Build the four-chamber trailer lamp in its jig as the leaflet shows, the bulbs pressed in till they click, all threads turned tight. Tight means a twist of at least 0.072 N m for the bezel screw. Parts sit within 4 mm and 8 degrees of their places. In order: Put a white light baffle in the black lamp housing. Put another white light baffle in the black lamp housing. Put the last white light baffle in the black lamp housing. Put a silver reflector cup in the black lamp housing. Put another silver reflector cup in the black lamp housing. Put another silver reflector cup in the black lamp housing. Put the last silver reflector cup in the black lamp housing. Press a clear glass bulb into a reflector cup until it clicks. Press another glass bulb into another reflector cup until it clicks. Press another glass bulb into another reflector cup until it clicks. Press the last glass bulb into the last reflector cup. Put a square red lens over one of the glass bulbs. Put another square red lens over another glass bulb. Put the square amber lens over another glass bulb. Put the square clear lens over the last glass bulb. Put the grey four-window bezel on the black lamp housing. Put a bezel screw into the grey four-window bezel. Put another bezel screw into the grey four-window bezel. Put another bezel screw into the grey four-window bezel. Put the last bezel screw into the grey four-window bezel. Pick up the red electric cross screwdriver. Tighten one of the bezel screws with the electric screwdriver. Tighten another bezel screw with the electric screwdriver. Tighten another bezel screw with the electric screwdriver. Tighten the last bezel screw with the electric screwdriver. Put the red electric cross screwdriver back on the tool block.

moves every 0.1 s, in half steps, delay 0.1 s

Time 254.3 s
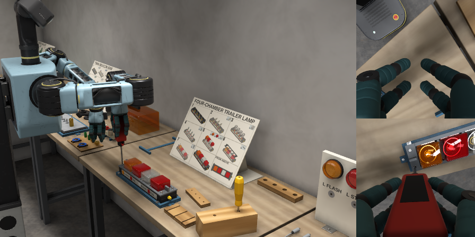C519 R439655649501600498536497407034t518474630i519524630m481526630r481475630e467593580 L407678687500600500505500600013t518514631i519485631m481486631r481515631e352595732

hold
R498508496
hold
hold
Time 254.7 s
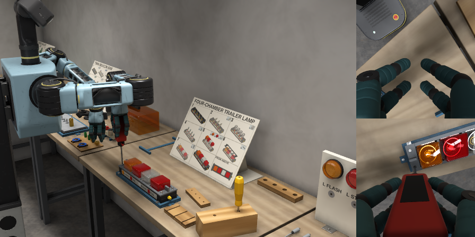C519 R439655649501600498536497407034t518474630i519524630m481526630r481475630e467594580 L407678687500600500505500600013t518514631i519485631m481486631r481515631e352595732

hold
R500508496
hold
R500510496
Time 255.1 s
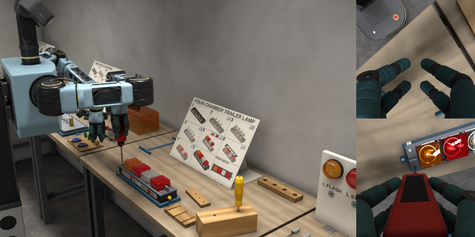C519 R439655649501600498536497407034t518474630i519524630m481526630r481475630e467594580 L407678687500600500505500600013t518514631i519485631m481486631r481515631e352595732

hold
R498508496500502500500
hold
hold
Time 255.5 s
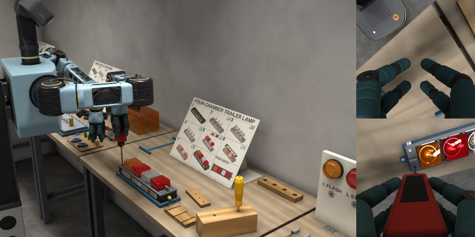C519 R439656649501600498536497407034t518474630i519524630m481526630r481475630e467594580 L407678687500600500505500600013t518514631i519485631m481486631r481515631e351595732

hold
hold
Rt500535485i501452468m501449463r501548466
R498508496
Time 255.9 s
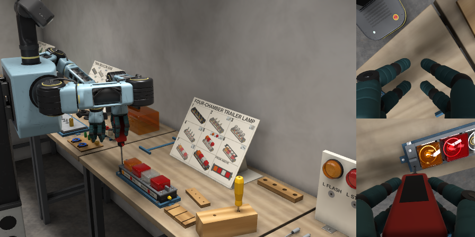C519 R439656649501600498536497407034t518474630i519524630m481526630r481476630e467594580 L407678688500600500505500600013t518514631i519485631m481486631r481515631e351595732

hold
hold
hold
hold
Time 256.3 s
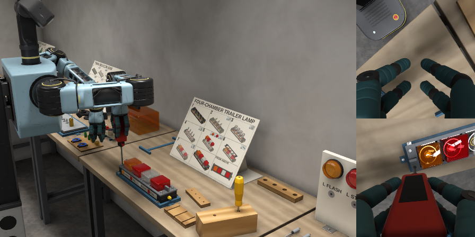C519 R439656649501600498537497407034t519474630i519524630m481526630r481476630e467594580 L407678687500600500505500600013t518514631i519485631m481486631r481515631e351595732

hold
hold
hold
hold
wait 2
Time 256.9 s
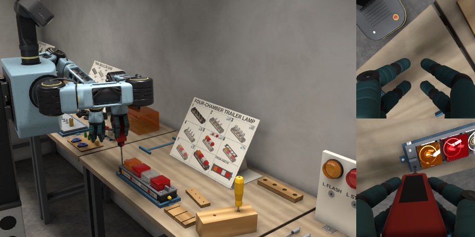C519 R439656649501600498536497407034t519474630i519524630m481526630r481476630e467594580 L407678687500600500505500600013t518514631i519485631m481486631r481515631e351595732

hold
R500510496
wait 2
R500506496500492502500
R500498496500482502500
R500476496500482502500
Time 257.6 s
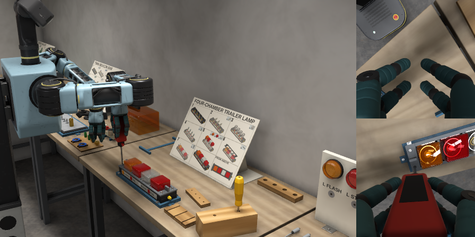C519 R439656649501600498538498407034t519474630i519524630m481526630r481475630e467594580 L407678687500600500505500600013t518514631i519485631m481486631r481515631e352595732

R500452494
R511434479
R524432457
R544452426
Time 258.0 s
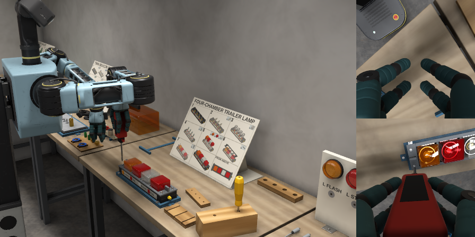C519 R440649648501600498544498410034t519474630i519524630m481526630r481475630e468592578 L407678688500600500505500600013t518514631i519485631m481486631r481515631e351595732

R561474403
R574490388
R579496380
R579498378500500500500
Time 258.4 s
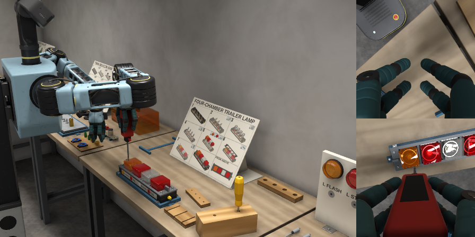C519 R450645634501600498544498410034t519474630i519524630m481526630r481475630e470589564 L407678687500600500505500600013t518514631i519485631m481486631r481515631e351595732

R579500378
R577500378
R579500378
R579500378
